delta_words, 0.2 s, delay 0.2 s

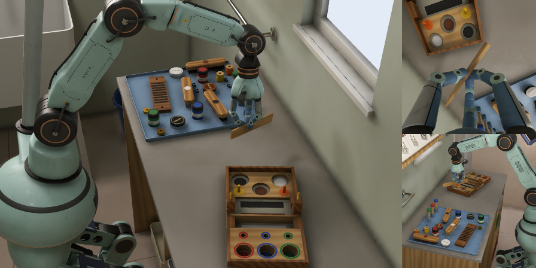R 132 1043 1392, 0 98 -19, -71 14 70, 3, tips 0 -12 146, 6 5 144, -6 5 144. Base. Camera 1189, 0 61 79, 100 0 0

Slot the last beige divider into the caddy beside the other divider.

R right 5 down 9 near 72 tipnear 4 cw 17 tipright 4 close 3t500510495i492494495m508494494 B500500500
